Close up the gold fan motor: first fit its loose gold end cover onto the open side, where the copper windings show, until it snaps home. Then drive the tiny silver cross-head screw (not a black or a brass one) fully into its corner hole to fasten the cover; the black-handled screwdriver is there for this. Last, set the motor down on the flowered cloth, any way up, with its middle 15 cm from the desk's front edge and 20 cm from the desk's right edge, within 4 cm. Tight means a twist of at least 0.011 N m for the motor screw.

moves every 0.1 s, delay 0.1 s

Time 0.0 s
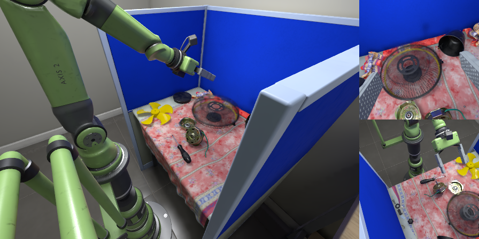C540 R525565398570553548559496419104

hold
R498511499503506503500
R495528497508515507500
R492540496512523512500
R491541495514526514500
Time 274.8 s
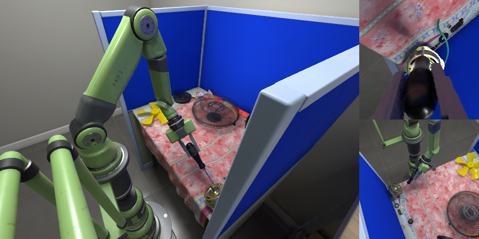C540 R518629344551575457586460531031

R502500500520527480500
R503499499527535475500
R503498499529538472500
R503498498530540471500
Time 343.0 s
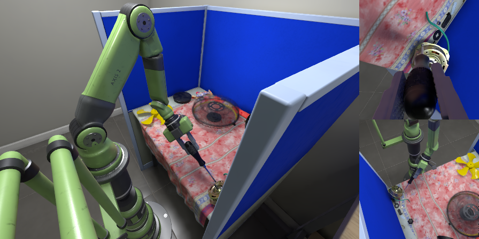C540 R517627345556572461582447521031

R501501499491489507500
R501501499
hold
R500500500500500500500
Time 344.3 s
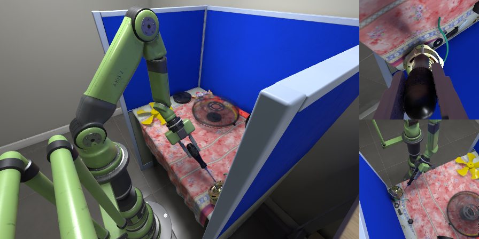C540 R518629344555573460581464546031

hold
hold
R502500499513516490500
R503500499526532480500
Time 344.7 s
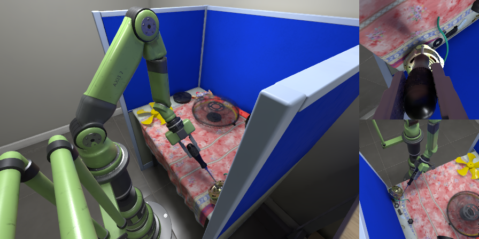C540 R519629344555573460581463545031

R503499499534541474500
R503498499534542473500
R502498499535542473500
R502498498535542473500
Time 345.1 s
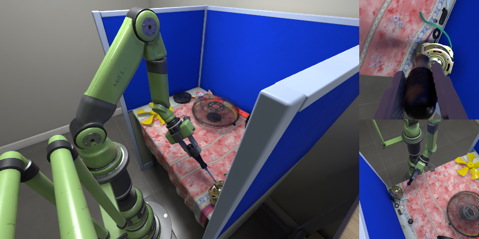C540 R520629344559571462572433485031

R502498497535542473500
R501498497533539475500
R501499498522526484500
R500499499510513493500
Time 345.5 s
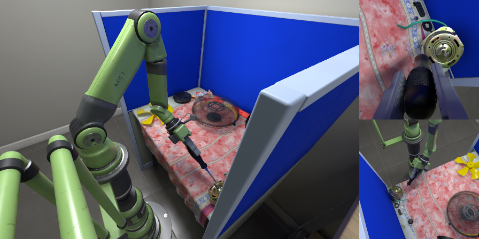C540 R520628343563568462522437426031

hold
hold
hold
R500500498512515490500
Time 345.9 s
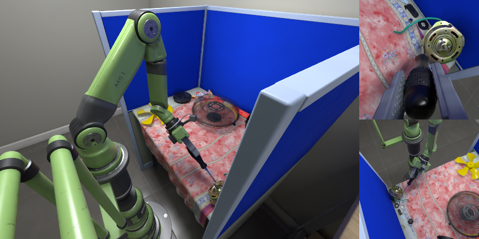C540 R520628343563567461510443418031

R500500497526531480500
R500499496534541474500
R500499496535542473500
R499500496535542473500
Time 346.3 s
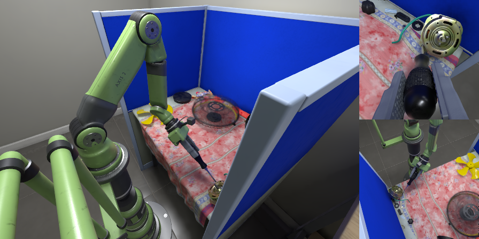C540 R520627342564565459472470409031

R498501496535543473500
R498501496535543474500
R498502497533540475500
R498502497522527483500
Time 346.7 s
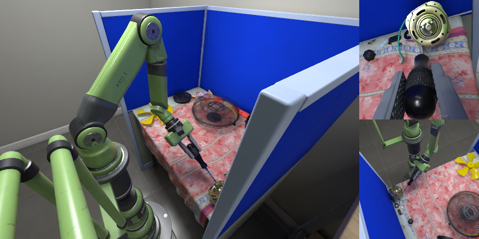C540 R520627341562563454426528438031

hold
hold
hold
R500501499510513493500
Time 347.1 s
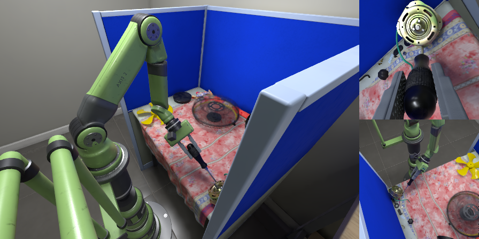C540 R519627341561563452421549464031

R499502499521526485500
R499502499528534479500
R498503499529534478500
R498503499529534479500
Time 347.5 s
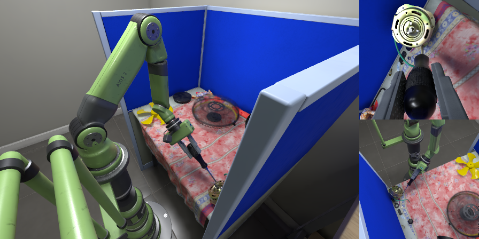C540 R519628341559564451426567498031

R498503499528534479500
R499503500528534479500
R499503500529534479500
R499503501529534479500
